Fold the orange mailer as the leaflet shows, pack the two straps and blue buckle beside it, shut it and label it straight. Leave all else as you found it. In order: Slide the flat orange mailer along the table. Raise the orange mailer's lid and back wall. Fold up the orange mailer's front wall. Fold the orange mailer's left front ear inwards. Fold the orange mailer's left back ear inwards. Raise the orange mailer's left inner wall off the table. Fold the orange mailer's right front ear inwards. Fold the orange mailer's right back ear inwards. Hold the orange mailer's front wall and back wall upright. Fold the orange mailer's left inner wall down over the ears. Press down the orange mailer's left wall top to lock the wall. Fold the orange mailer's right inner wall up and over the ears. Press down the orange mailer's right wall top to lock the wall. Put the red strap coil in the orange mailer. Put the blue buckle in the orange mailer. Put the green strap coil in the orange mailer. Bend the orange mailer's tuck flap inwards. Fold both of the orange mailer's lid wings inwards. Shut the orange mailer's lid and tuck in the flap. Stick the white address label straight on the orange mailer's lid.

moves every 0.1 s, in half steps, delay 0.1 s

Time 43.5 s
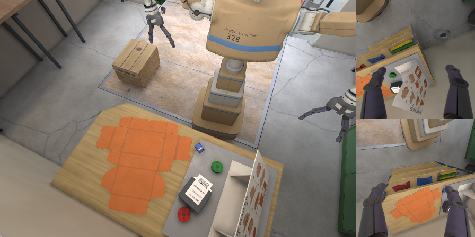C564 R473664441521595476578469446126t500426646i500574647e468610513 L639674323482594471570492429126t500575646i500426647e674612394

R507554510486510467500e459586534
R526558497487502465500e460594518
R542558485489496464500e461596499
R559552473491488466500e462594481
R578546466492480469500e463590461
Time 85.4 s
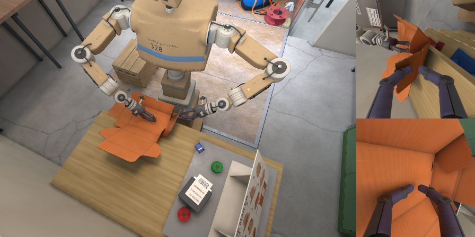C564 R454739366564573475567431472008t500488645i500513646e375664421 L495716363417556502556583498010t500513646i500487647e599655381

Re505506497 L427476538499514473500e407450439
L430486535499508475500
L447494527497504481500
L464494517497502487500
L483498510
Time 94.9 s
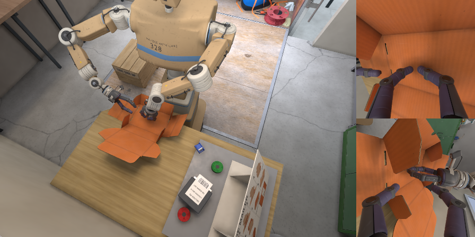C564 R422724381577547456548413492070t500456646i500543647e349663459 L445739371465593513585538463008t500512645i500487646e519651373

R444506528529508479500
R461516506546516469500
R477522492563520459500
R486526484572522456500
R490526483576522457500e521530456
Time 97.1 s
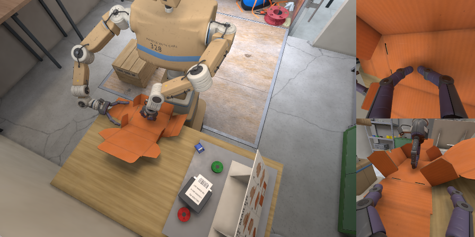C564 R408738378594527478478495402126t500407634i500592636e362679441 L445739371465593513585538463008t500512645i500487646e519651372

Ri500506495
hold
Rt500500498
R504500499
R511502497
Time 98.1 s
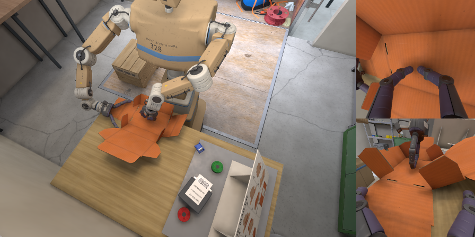C564 R416740374594527478478495402126t500399627i500602628e366682438 L445739371465593513585538463008t500512645i500487646e519651372

R532500488
R525496492
R518494497498500501500
R509492505495500505500
R504488514490498507500
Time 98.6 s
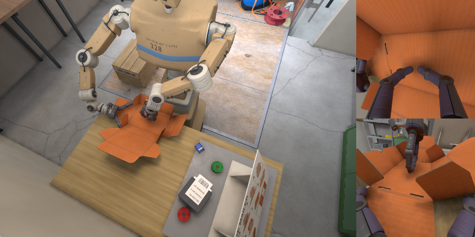C564 R422740372594527478479494402126t500399627i500602629e366683438 L445739371465593513585538463008t500512645i500487646e519651373

R507484521487498511500
R513480527484502514500
R522482527484510512500e462488554
R526486520489518509500e470494554
R526486511499524504500e482508549
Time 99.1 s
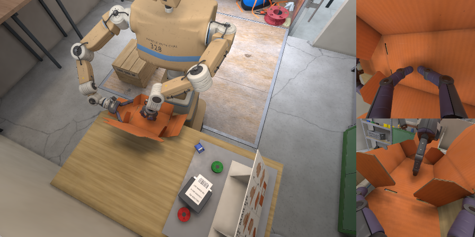C564 R424737377589534470475480405126t500399627i500603628e357680450 L445739371465593513585538463008t500512645i500487646e519651372

R522486504507522498500e491510533 Lt500519505
R516484500515516492500
R513480499522508489500i500499501
R508480500522504489500t500499500
R504486499517502492500i500498501 Lt500519506
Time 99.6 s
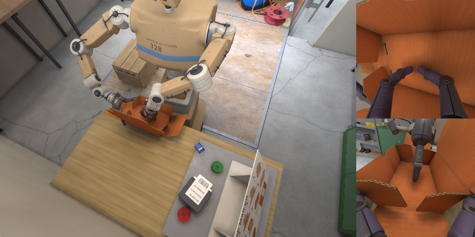C564 R428733378585534461461492408126t500399626i500603628e355680455 L444740371465593513585538463008t500512644i500487646e519651372

R504490499512500495500
Ri500498501
hold
Ri500501499
Rt500501501i500502499
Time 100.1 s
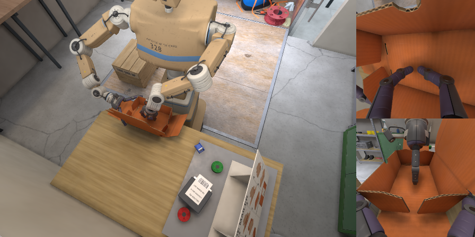C564 R428732378586534462460500408126t500397626i500600630e355680454 L445740371465593513585538463008t500512644i500487646e519651372

Rt500506504i500493506
Ri500491506
Rt500504503i500489508
hold
R506500502t500503502 Lt500519507
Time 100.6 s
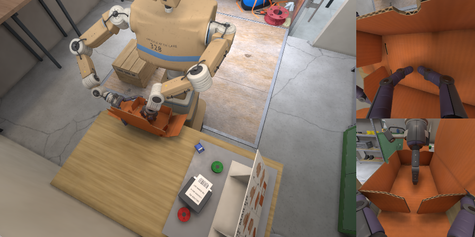C564 R428732378586534462460500408126t500401628i500597633e355680455 L445740371465593513585538463008t500512644i500487646e519651372

hold
hold
R504500501
Ri500494504
hold
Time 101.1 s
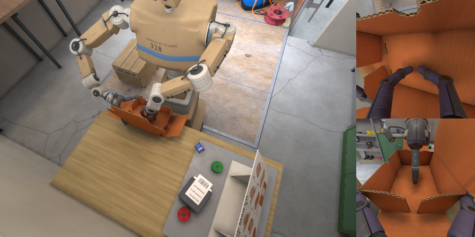C564 R428732378586534462460500408126t500402629i500596633e355680455 L445739371465593513585538463007t500511645i500487646e519651372

Rt500502502
hold
Ri500495503 Lt500520505
L501510502
L499504504
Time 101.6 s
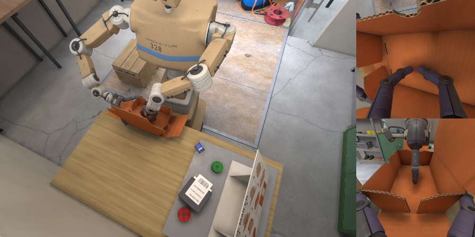C564 R428732378586534462460500408126t500403629i500594634e355680454 L444739371465593513585538463008t500512645i500487646e519651373

Rt500503502i500495503 L496492505e490488506
R504500499 L494476507e490480506
Rt500503503 L503454503499500502500t500512503
R504498501t500503503i500495503 L517432499501500504500t500499500
Rt500504503i500495503 L538422496502498507500t500487497
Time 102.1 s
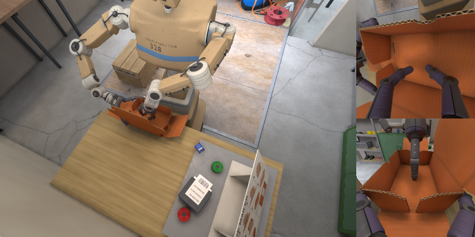C564 R428732377586534463460500408126t500404631i500591635e356680454 L445728371463592513584539463024t500527650i500487646e521644372

Rt500505504i500493504 L564430501505494512500t500485496
Rt500506504i500492504 L587442510508492517500
Rt500506504i500491504 L606460523509488521500e651496473
Ri500493503 L611476533510486524500e657510490
Rt500503502i500497502 L613484535511486526500t500499500
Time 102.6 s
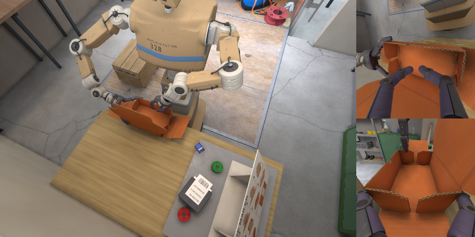C564 R428732377586534463461500408126t500408634i500586638e356680454 L467716375447584514580554474011t500514646i500487646e557640365

Rt500501501i500500501 L613496525511484528500
Ri500502500 L616512509510482530500
Rt500499500i500501499 L608530493507480533500
Ri500501499 L605544479506480537500
L602552468506480537500
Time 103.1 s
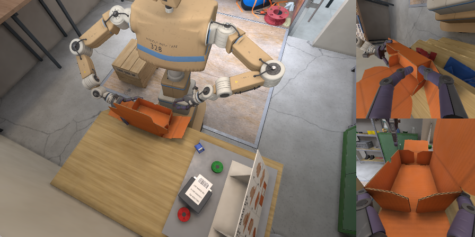C564 R428732377586534463460500408126t500406633i500589636e356680454 L497721376423563507562578491010t500514646i500487646e602656383

L593552464505482535500
L570550457504486530500e527526537
L538548446502490523500e491528495
L506538448500494516500
Ri500501500 L490524460
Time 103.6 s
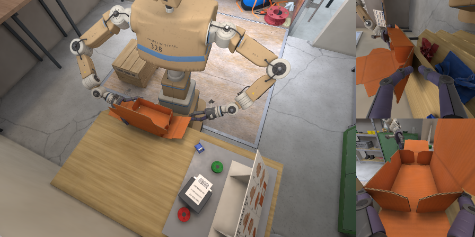C564 R428732377586534463460500408126t500406633i500589636e356680454 L512734362409541499541591500010t500514646i500487646e608665391

R499498502 L487512478501498502500
L491502493
Rt500501500
hold
L499498502
hold
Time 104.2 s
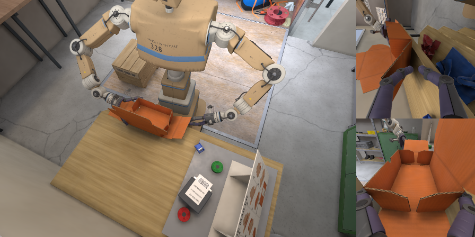C564 R428732377586534463460500408126t500406632i500592635e356680454 L510736359408540499540592501010t500514646i500487646e605667389

hold
R497498503
hold
hold
hold
Rt500502502i500494503 L495486503499500498500t500512500i500488501
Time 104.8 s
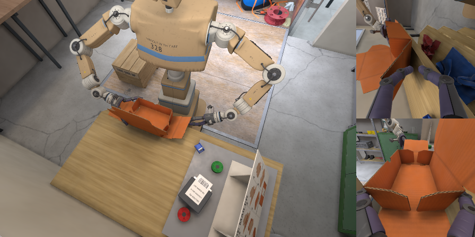C564 R428732377586534463460500408126t500406632i500592635e356680454 L510736359408540499540592501010t500514646i500487646e605667389

Rt500504503i500490505 L487474503498502493500t500524500i500476501
Rt500507504i500487506 L472464503500506485500t500528500i500471500
Ri500490505 L458456503500514479500
Rt500504502i500494503 L446458500496524476500
Rt500501501i500498502 L441472496497532474500i500494499
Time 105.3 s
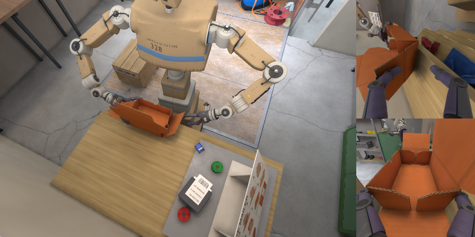C564 R428732377586534463460500408126t500411635i500583639e355680454 L499727359417555510554584492068t500543646i500459647e601660383

L441484490495534474500i500496500e406460428
Ri500499501 L446494485494534478500
Rt500500501i500499501 L460498489497526482500i500497500
Ri500501500 L473500492497516489500
L488500499497508495500
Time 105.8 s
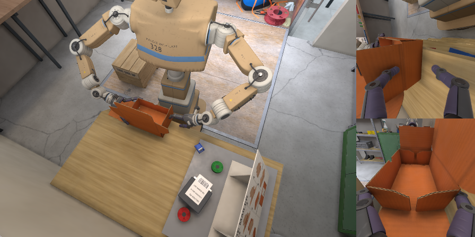C564 R428732377586534463460500408126t500409635i500585639e355680454 L489727356431568526563574476071t500543646i500456646e580653369

Li500499500
L501498502500500500500
hold
Li500500501
hold
Ri500500501 Li500501501
R504498501i500500501 Li500501500
Ri500499500
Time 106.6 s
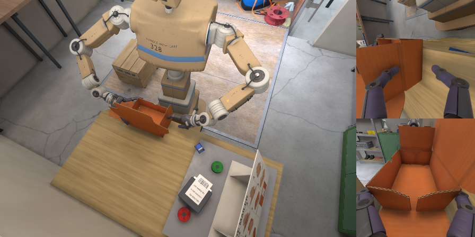C564 R428732377586534463460500408126t500408635i500588638e355680454 L488727356432568527563573475070t500543646i500456647e578652369

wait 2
Ri500499501
Rt500507504i500490505
R501496502t500516508i500475510
Rt500527511i500455511
Rt500529510i500452509
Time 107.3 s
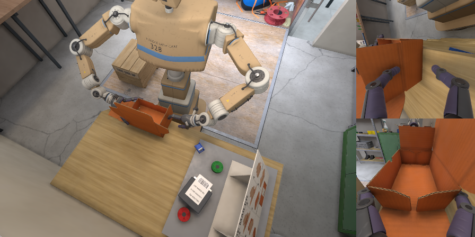C564 R428732377586534463460500408126t500416639i500577642e355680454 L488727356432568526563573475069t500543646i500458647e578652369

R501498502t500530510i500455508
Rt500526511i500462510 Li500498500
R499498502t500518509i500474509
R499500504t500512507i500482508
R499500502t500510505i500486506
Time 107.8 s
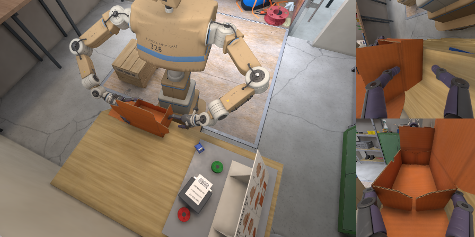C564 R427732377586534463461500408126t500416640i500578643e355680455 L488727356432568526563573475069t500543646i500458647e578652369

R499500502t500509504i500488505
R499500502t500508504i500490505 Li500498500
Rt500507503i500491504
Rt500506504i500492504 Li500497500
Ri500492504
Rt500506503i500493503
Ri500493503
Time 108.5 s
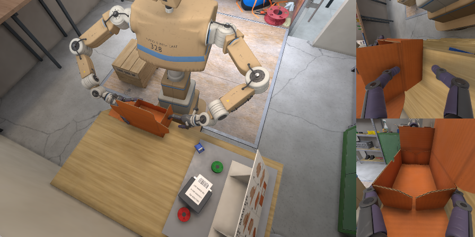C564 R427732378586534463461500408126t500414640i500581643e355679455 L488727356432568526563573475070t500543646i500457647e578652369

R499500502t500506503i500494503 L497496503
L495496505499502498500
L488496507499504496500
L478496511498504493500
L473498513494504490500
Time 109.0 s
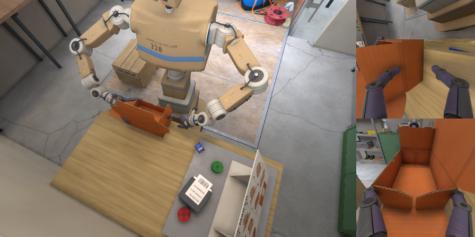C564 R427732378586534463461500408126t500415640i500582642e355679455 L486726357434570527565571473067t500543646i500460646e576651368

Ri500494503 L470500517494504486500i500494501
L466500524490502476500i500492502
L466500532486500467500i500490502
L468500533484500462500i500493501
L471500529482500460500
